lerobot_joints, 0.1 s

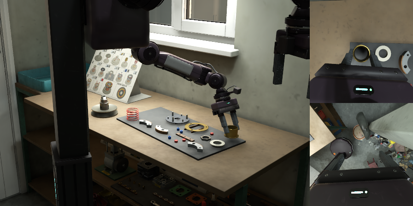R joints 147 4 125 116 31 36 148, 343 -496 1227, 0 0 -100, 0 -100 0, 110. L joints 27 3 3 42 -50 -52 -34, 560 119 857, 13 -45 -89, -96 -27 0, 49. Torso joints 940. Base. Camera -236 -1201 1466, 31 90 -31, 94 -33 0
{"right_j1.pos": 146.8, "right_j2.pos": 4.1, "right_j3.pos": 124.7, "right_j4.pos": 116.4, "right_j5.pos": 31.0, "right_j6.pos": 36.0, "right_j7.pos": 148.1, "right_grip.pos": 100, "left_j1.pos": 26.7, "left_j2.pos": 3.3, "left_j3.pos": 3.2, "left_j4.pos": 42.4, "left_j5.pos": -50.4, "left_j6.pos": -51.5, "left_j7.pos": -33.5, "left_grip.pos": 44, "t1.pos": 939.9, "forward.pos": 0.0, "left.pos": 0.0, "turn_left.pos": 0.0}

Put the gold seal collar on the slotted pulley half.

{"right_j1.pos": 146.8, "right_j2.pos": 4.1, "right_j3.pos": 124.7, "right_j4.pos": 116.4, "right_j5.pos": 31.0, "right_j6.pos": 35.9, "right_j7.pos": 148.0, "right_grip.pos": 100, "left_j1.pos": 25.9, "left_j2.pos": 3.3, "left_j3.pos": 3.8, "left_j4.pos": 44.7, "left_j5.pos": -51.6, "left_j6.pos": -52.6, "left_j7.pos": -32.0, "left_grip.pos": 36, "t1.pos": 940.0, "forward.pos": 0.0, "left.pos": -0.1, "turn_left.pos": 0.0}
